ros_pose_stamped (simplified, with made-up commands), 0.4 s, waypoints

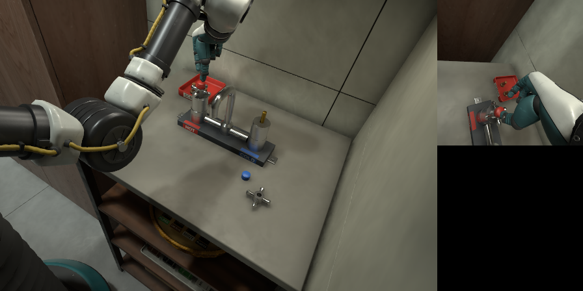R 615 -275 163, 0 0 -100, 76 65 0, 19, tips 15 23 124, 15 70 125, 6 43 74, -10 40 64, -22 40 58. Base. Camera 73 -540 500, 68 23 -70, 43 -90 11
pose: {position: {x: 0.6147, y: -0.2745, z: 0.1629}, orientation: {x: -0.415, y: -0.910, z: -0.001, w: 0.000}}
gripper: {position: 0.0189}
thumb: {thumb_x: 0.0149, thumb_y: 0.0230, thumb_z: 0.1242}
index: {index_x: 0.0154, index_y: 0.0703, index_z: 0.1253}
middle: {middle_x: 0.0063, middle_y: 0.0435, middle_z: 0.0735}
ring: {ring_x: -0.0098, ring_y: 0.0400, ring_z: 0.0637}
little: {little_x: -0.0215, little_y: 0.0399, little_z: 0.0582}
base: {forward: 0.0000, left: 0.0000, turn_left: 0.000}

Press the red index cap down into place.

pose: {position: {x: 0.6216, y: -0.2683, z: 0.1481}, orientation: {x: -0.415, y: -0.910, z: -0.001, w: 0.000}}
thumb: {thumb_x: 0.0151, thumb_y: 0.0235, thumb_z: 0.1243}
index: {index_x: 0.0154, index_y: 0.0709, index_z: 0.1252}
middle: {middle_x: 0.0067, middle_y: 0.0438, middle_z: 0.0736}
ring: {ring_x: -0.0099, ring_y: 0.0400, ring_z: 0.0657}
little: {little_x: -0.0216, little_y: 0.0389, little_z: 0.0594}
base: {forward: 0.0004, left: 0.0000, turn_left: 0.000}
